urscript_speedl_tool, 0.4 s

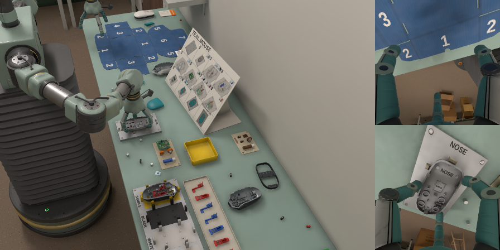R -205 1137 1175, 0 100 3, 25 2 -97, 88, tips 0 -42 148, 51 28 147, -46 33 146. L -470 1042 1806, 0 100 0, 51 0 -86, 142, tips 0 82 147, 71 -41 147, -71 -41 147. Base. Camera 1175, 1 70 72, 100 -1 0

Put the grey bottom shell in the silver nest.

speedl(in_tool([-0.002, 0.002, 0.011, 0.00, 0.00, 0.00]), a=5) # right
rq_move(124) # right
set_thumb([0.000, 0.000, 0.000]) # right
set_index([0.000, 0.000, 0.000]) # right
set_middle([0.000, 0.000, 0.000]) # right
speedl(in_tool([0.000, 0.000, 0.000, 0.00, 0.00, 0.00]), a=5) # left
rq_move(0) # left
set_thumb([0.000, 0.000, 0.000]) # left
set_index([0.000, 0.000, 0.000]) # left
set_middle([0.000, 0.000, 0.000]) # left
set_base([0.000, 0.000, 0.000])
